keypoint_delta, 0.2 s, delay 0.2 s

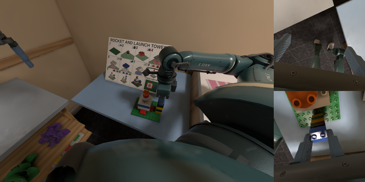R 120 346 278, 7 100 -2, 31 0 95, 31. L -445 169 274, -1 100 0, 87 1 50, 110. Base. Head -30 46. Camera 1255, 0 72 70, 100 0 0

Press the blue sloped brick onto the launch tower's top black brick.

R500512499503500510497500491 B500500500
